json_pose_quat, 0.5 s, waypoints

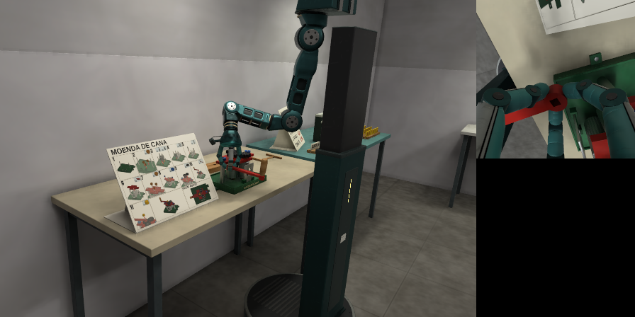R 260 249 133, 0 0 -100, 73 -68 0, 20, tips 0 -18 151, 16 9 150, -17 10 151. Base. Camera -721 1325 576, 63 -73 -27, -75 -66 4
{"arm": {"position": [0.260, 0.249, 0.133], "rotation": [0.003, 0.917, 0.400, 0.000], "gripper": 0.020, "thumb": [0.000, -0.018, 0.151], "index": [0.016, 0.009, 0.150], "middle": [-0.017, 0.010, 0.151]}, "base": [0.000, 0.000, 0.000]}

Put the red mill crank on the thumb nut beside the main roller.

{"arm": {"position": [0.292, 0.208, 0.170], "rotation": [0.003, 0.993, 0.119, -0.005], "gripper": 0.005, "thumb": [0.000, 0.010, 0.133], "index": [-0.015, -0.009, 0.128], "middle": [0.017, -0.012, 0.121]}}
